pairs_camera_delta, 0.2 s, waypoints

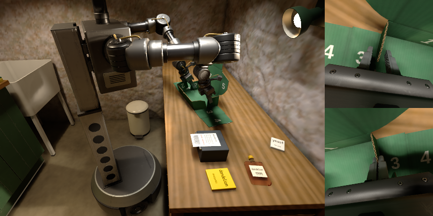R 288 -45 1020, 39 69 61, 29 53 -79, 2. L 219 -164 1218, 54 60 60, 29 53 -80, 30. Base. Camera 598, -2 -83 -56

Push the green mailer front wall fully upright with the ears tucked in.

R: position x=+1 y=+4 z=+2 rotation rx=+0.2 ry=+0.2 rz=+0.0 grip=-2 | L: position x=+10 y=+2 z=+5 rotation rx=+0.8 ry=+1.3 rz=-2.0 grip=+4 | base forward=+0 left=+0 turn_left=+0.0
